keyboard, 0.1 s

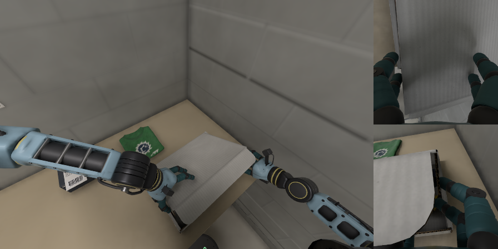R 223 549 298, -53 45 72, 83 11 54, 0, tips 20 -3 130, 19 10 131, -19 4 130, -19 -5 130. L -34 508 156, 39 92 10, 61 -34 72, 108, tips 19 62 131, 19 -62 131, -19 -62 131, -19 62 131. Base. Head -3 49. Camera 677, 0 75 66, 100 0 0

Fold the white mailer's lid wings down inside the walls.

R> f3 s1 j1 index 0 0 -1 L> d1 f3 s1 x1
